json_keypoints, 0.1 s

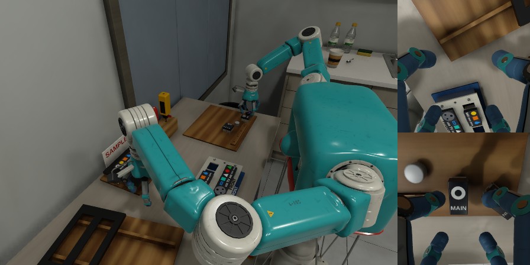R 285 -483 71, 0 2 -100, -87 -49 -1, 53, tips 0 -33 123, 33 0 123, 0 33 123, -33 0 123. L 517 275 246, 0 0 -100, 96 26 0, 76, tips 0 45 123, 44 0 123, 0 -45 123, -44 0 123. Base. Camera 291 684 757, 18 -79 -59, -98 -22 0
{"right": {"points": [284.8, -485.4, 190.7, 316.8, -465.4, 71.1, 252.9, -501.4, 70.4], "thumb": [0.0, -33.4, 123.4], "index": [33.1, 0.0, 123.2], "middle": [0.0, 33.4, 123.2], "ring": [-33.3, 0.0, 123.5]}, "left": {"points": [517.9, 275.2, 366.3, 563.8, 287.5, 246.1, 471.0, 262.0, 246.5], "thumb": [0.0, 44.9, 123.2], "index": [44.1, 0.0, 123.1], "middle": [0.0, -44.8, 123.1], "ring": [-44.3, 0.0, 123.2]}, "base": [0.0, 0.0, 0.000]}

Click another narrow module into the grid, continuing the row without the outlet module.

{"right": {"points": [275.3, -518.8, 185.5, 306.7, -498.0, 65.8, 244.6, -537.4, 65.3], "index": [33.2, 0.0, 123.2], "middle": [0.0, 33.9, 123.1], "ring": [-33.5, 0.0, 123.5]}, "left": {"points": [518.0, 275.3, 366.2, 564.0, 287.6, 246.0, 471.0, 262.1, 246.4], "thumb": [0.0, 44.2, 123.0], "index": [44.4, 0.0, 123.1], "middle": [0.0, -45.1, 123.1], "ring": [-44.6, 0.0, 123.2]}, "base": [0.2, 0.0, 0.000]}
